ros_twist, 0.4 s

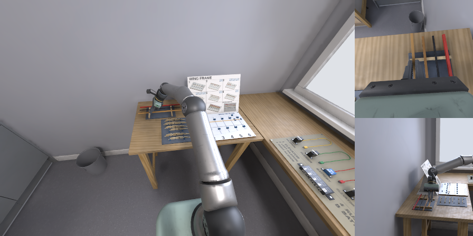R 724 254 916, 1 56 -83, 100 0 1, 7. Base. Camera 14 140 1500, 72 -9 -69, -12 -99 0

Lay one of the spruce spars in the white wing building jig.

twist: {linear: {x: -0.046, y: -0.164, z: 0.093}, angular: {x: 0.00, y: 0.00, z: 0.00}}
gripper: {position: 0.000}
cmd_vel: {linear: {x: 0.000, y: 0.000}, angular: {z: 0.000}}
